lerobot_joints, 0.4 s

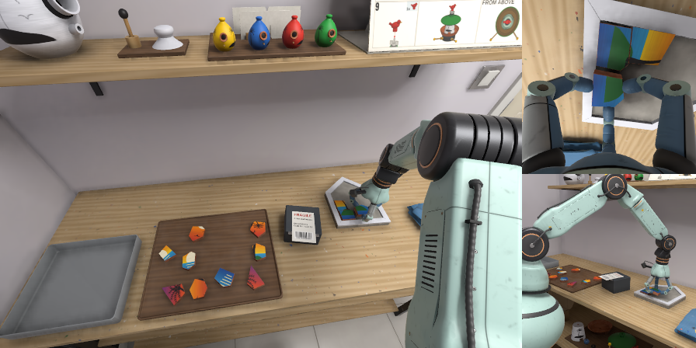R joints 27 43 86 10 47 -11, 478 -244 41, -3 8 -100, 91 -40 -6, 42, tips 0 -32 133, 25 14 132, -23 13 132. Torso joints 266. Base. Head -8 45. Camera 54 199 717, 70 -10 -71, -14 -99 0
{"j1.pos": 27.5, "j2.pos": 43.2, "j3.pos": 86.4, "j4.pos": 10.2, "j5.pos": 46.9, "j6.pos": -10.7, "grip.pos": 29, "thumb_x.pos": 0.0, "thumb_y.pos": -31.5, "thumb_z.pos": 133.1, "index_x.pos": 25.0, "index_y.pos": 14.0, "index_z.pos": 132.3, "middle_x.pos": -23.1, "middle_y.pos": 12.7, "middle_z.pos": 131.8, "t1.pos": 265.8, "forward.pos": 0.0, "left.pos": 0.0, "turn_left.pos": 0.0, "pan.pos": -8.0, "tilt.pos": 45.0}

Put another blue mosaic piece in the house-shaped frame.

{"j1.pos": 27.5, "j2.pos": 43.8, "j3.pos": 86.4, "j4.pos": 10.4, "j5.pos": 46.3, "j6.pos": -10.4, "grip.pos": 19, "thumb_x.pos": 0.0, "thumb_y.pos": -28.4, "thumb_z.pos": 131.6, "index_x.pos": 20.7, "index_y.pos": 10.6, "index_z.pos": 130.2, "middle_x.pos": -20.3, "middle_y.pos": 11.2, "middle_z.pos": 130.3, "t1.pos": 265.8, "forward.pos": -0.1, "left.pos": 0.0, "turn_left.pos": 0.0, "pan.pos": -8.0, "tilt.pos": 45.0}
